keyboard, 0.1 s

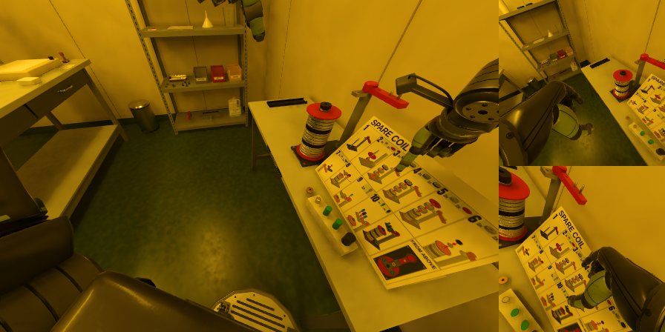R 390 280 300, -3 100 2, 77 1 64, 46, tips 15 4 124, 15 87 126, 6 44 74, -10 41 66, -21 39 59. L 4 19 272, 36 93 12, 13 8 -99, 29, tips 15 -16 125, 15 -77 125, 6 -43 74, -10 -41 66, -21 -39 60. Base. Head 17 45. Camera 569, 0 71 70, 100 0 0

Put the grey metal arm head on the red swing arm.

R> d20 r10 w1 q3 x6 thumb 0 -6 0 index 0 10 0
